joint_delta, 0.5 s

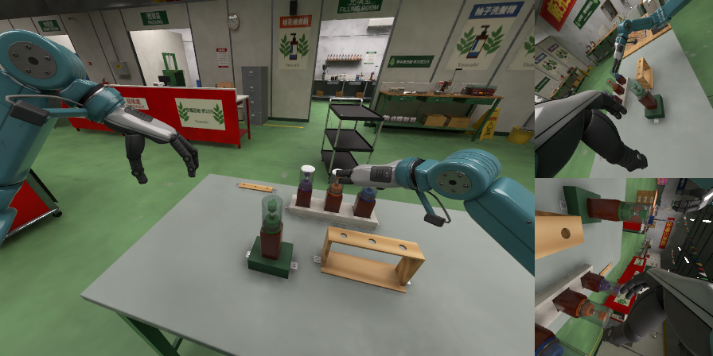R joints 75 35 -47 99 62 -56 -58, 658 -113 1043, 82 0 -57, 0 100 0, 68, tips 15 5 124, 24 88 125, 6 88 126. L joints 80 63 -24 107 104 -101 -10, 441 310 1123, 0 0 -100, -57 82 0, 78, tips 15 0 125, 24 -93 126, 7 -94 126. Torso joints 239. Base. Head 15 32. Camera 183 23 1314, 82 22 -53, 26 -97 0

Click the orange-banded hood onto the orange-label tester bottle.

R507646584668608424552501t500499500i500500500m500500500 L501500500500500500500501t500500500i500500500m500500500 B500500500 E500501
